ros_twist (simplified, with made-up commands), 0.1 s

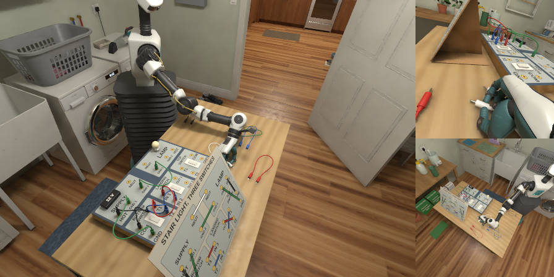R 422 -718 -3, 11 -42 -90, -86 -50 13, 0, tips 18 35 105, 19 57 108, 7 43 65, -10 40 58, -21 40 53. Base. Camera 223 -1422 830, 9 73 -67, 99 -10 3

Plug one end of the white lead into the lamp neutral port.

twist: {linear: {x: 0.001, y: -0.001, z: 0.039}, angular: {x: 0.00, y: 0.00, z: 0.00}}
gripper: {position: 0.000}
thumb: {thumb_x: 0.000, thumb_y: 0.000, thumb_z: 0.000}
index: {index_x: 0.000, index_y: 0.000, index_z: 0.000}
middle: {middle_x: 0.000, middle_y: 0.000, middle_z: 0.000}
ring: {ring_x: 0.000, ring_y: 0.000, ring_z: 0.000}
little: {little_x: 0.000, little_y: 0.000, little_z: 0.000}
cmd_vel: {linear: {x: 0.000, y: 0.000}, angular: {z: 0.00}}
